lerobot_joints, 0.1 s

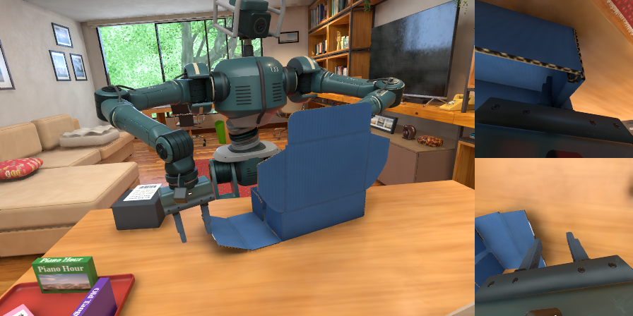R joints 86 56 -103 88 -87 72 26, 495 -319 43, 0 9 -100, 8 -99 -9, 49. L joints 78 34 -103 114 -133 77 94, 452 109 26, 42 3 -91, -8 100 0, 9. Torso joints 373. Base. Camera 1052 -360 377, -92 26 -29, 29 95 -7
{"right_j1.pos": 86.3, "right_j2.pos": 55.7, "right_j3.pos": -102.6, "right_j4.pos": 87.5, "right_j5.pos": -87.1, "right_j6.pos": 71.5, "right_j7.pos": 26.4, "right_grip.pos": 44, "left_j1.pos": 78.1, "left_j2.pos": 34.4, "left_j3.pos": -102.7, "left_j4.pos": 114.0, "left_j5.pos": -132.7, "left_j6.pos": 76.8, "left_j7.pos": 93.6, "left_grip.pos": 8, "t1.pos": 373.4, "forward.pos": 0.0, "left.pos": 0.0, "turn_left.pos": 0.0}

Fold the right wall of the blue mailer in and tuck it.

{"right_j1.pos": 81.4, "right_j2.pos": 61.1, "right_j3.pos": -96.5, "right_j4.pos": 88.0, "right_j5.pos": -74.3, "right_j6.pos": 64.1, "right_j7.pos": 17.2, "right_grip.pos": 46, "left_j1.pos": 77.0, "left_j2.pos": 34.1, "left_j3.pos": -103.6, "left_j4.pos": 113.4, "left_j5.pos": -134.5, "left_j6.pos": 75.8, "left_j7.pos": 94.4, "left_grip.pos": 0, "t1.pos": 372.6, "forward.pos": 0.0, "left.pos": 0.1, "turn_left.pos": 0.0}
